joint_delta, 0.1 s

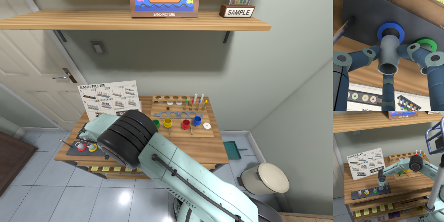R joints -62 57 73 -21 45 -6, 338 545 84, 21 -1 -98, 14 99 2, 24, tips 0 -19 147, 19 11 146, -17 9 147. Torso joints 320. Base. Head 0 50. Camera 45 210 768, 64 0 -76, 0 -100 0

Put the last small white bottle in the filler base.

R505505505513487490485t500506497i494496498m507496497 B500500500 E499500
